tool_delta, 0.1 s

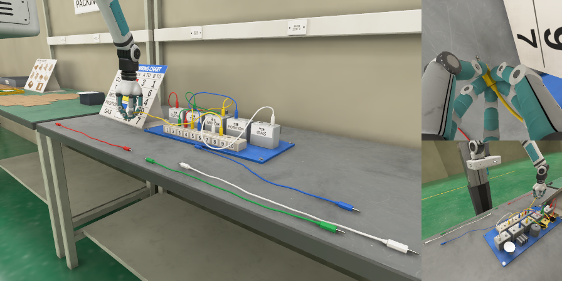R -336 238 1124, -7 100 4, 87 8 -49, 13, tips 0 -23 145, 11 -4 147, 7 8 144, -6 8 145, -11 -4 146. Camera 302, 0 29 96, 100 -2 0

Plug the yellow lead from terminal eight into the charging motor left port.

R502503487499503497499t500520488i467511472m482476476r519475475l533511472
